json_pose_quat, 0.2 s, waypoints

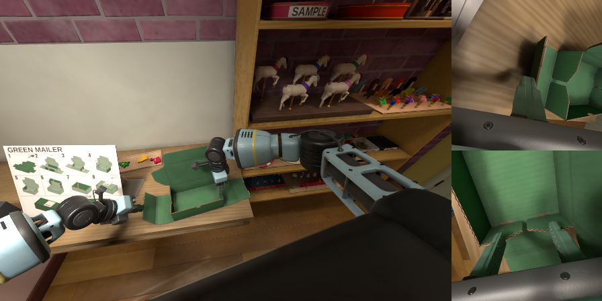R 508 -114 72, 2 1 -100, 100 1 2, 63. L 498 201 63, 34 -47 -81, -1 -87 50, 0. Base. Camera 119 -25 629, 71 -23 -66, -30 -95 0
{"right": {"position": [0.508, -0.114, 0.072], "rotation": [0.003, 0.705, 0.709, 0.009], "gripper": 0.063}, "left": {"position": [0.498, 0.201, 0.063], "rotation": [0.254, 0.951, 0.042, 0.169], "gripper": 0.000}, "base": [0.000, 0.000, 0.000]}

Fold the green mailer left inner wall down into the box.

{"right": {"position": [0.506, -0.117, 0.059], "rotation": [0.001, 0.705, 0.709, 0.002], "gripper": 0.064}, "left": {"position": [0.509, 0.168, 0.091], "rotation": [0.255, 0.952, 0.041, 0.168], "gripper": 0.041}}
